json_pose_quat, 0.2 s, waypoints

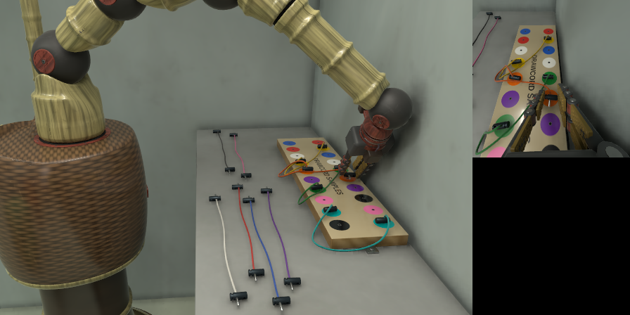R 688 -277 57, 22 62 -75, 96 -29 4, 29. Base. Camera 55 -1056 475, 35 86 -37, 93 -37 0
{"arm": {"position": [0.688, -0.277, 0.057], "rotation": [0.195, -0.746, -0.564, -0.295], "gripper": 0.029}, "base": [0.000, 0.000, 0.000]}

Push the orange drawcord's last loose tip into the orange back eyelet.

{"arm": {"position": [0.688, -0.272, 0.054], "rotation": [0.061, -0.794, -0.594, -0.114], "gripper": 0.025}, "base": [0.000, 0.001, 0.000]}
